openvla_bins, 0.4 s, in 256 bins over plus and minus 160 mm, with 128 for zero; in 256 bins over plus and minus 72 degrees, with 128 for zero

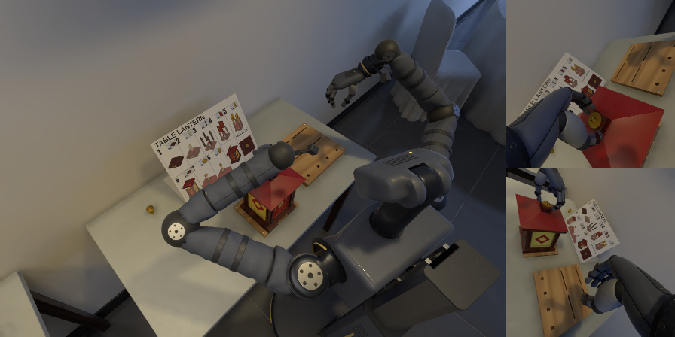R 315 -239 1001, 0 61 79, -100 -4 4, 20, tips 15 30 124, 21 64 126, 4 65 125, -12 65 121, -27 67 109. L 57 1 912, -1 60 80, 25 77 -58, 43, tips 15 -17 125, 23 -76 126, 6 -74 125, -10 -40 59, -22 -40 54. Base. Camera 1795, 0 -61 -79

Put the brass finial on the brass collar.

128 128 128 128 128 128 52 128 128 128 128 128 128 128 128 128 128 128 128 128 128 128 114 121 117 128 128 129 135 128 132 128 128 126 128 128 123 128 128 128 129 128 129 130 128 128 128
